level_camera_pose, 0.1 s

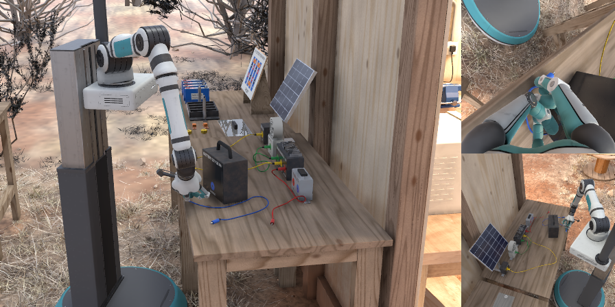R -162 870 1989, -1 82 58, 94 -18 28, 31, tips 0 32 91, 7 -7 147, 3 11 147, -16 22 108, 18 6 106. Base. Camera 897, 0 33 94, 100 1 0
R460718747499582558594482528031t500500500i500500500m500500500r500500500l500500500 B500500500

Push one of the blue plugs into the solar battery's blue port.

R464715749513588546597478514016t500496510i495506496m502494498l505502485
